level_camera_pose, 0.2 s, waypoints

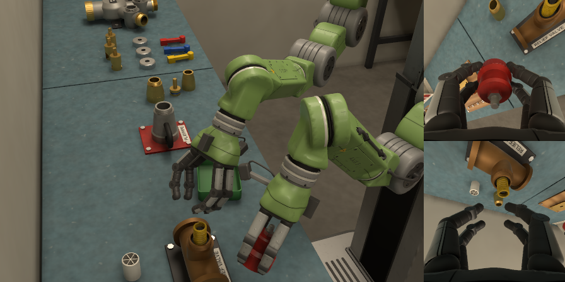R -31 662 679, -41 81 -42, 72 0 -70, 36, tips 18 -26 146, 18 26 146, -18 26 146, -18 -26 146. L 83 647 535, -36 89 -29, 34 41 85, 38, tips 20 27 146, 18 -27 146, -18 -27 146, -18 27 146. Base. Camera 869, 1 61 80, 100 -1 0
R492665420459581458572500430036t500500500i500500500m500500500r500500500 L521662384464589471534541585038t500500500i500500500m500500500r500500500 B500500500

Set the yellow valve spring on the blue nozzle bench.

R494667414460581456574500433037 L524661379459585468532547583023t499475491i503536484m503535485r503463484
